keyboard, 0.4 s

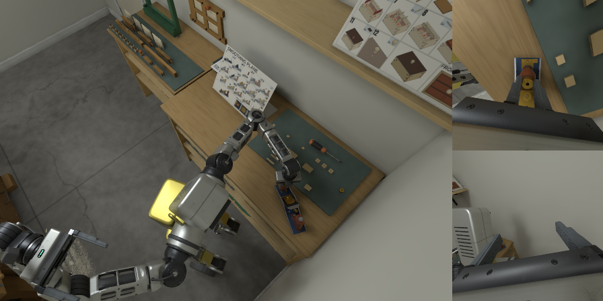R -368 638 31, 92 24 -31, -30 -7 -95, 110. L 206 1234 449, 0 100 0, 100 0 4, 24. Base. Camera 1321, -6 88 46, 100 7 0

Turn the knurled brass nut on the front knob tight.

L> e37 x8
